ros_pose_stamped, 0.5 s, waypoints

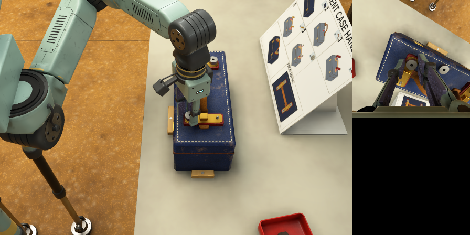R 590 20 963, 0 0 -100, -36 93 0, 30. Base. Camera 521 -524 1639, 4 62 -78, 100 -8 -1
pose: {position: {x: 0.5899, y: 0.0195, z: 0.9631}, orientation: {x: -0.183, y: 0.983, z: 0.002, w: 0.000}}
gripper: {position: 0.0297}
base: {forward: 0.0000, left: 0.0000, turn_left: 0.000}

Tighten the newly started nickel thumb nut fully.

pose: {position: {x: 0.5909, y: 0.0201, z: 0.9632}, orientation: {x: -0.131, y: 0.991, z: 0.001, w: 0.000}}
gripper: {position: 0.0178}
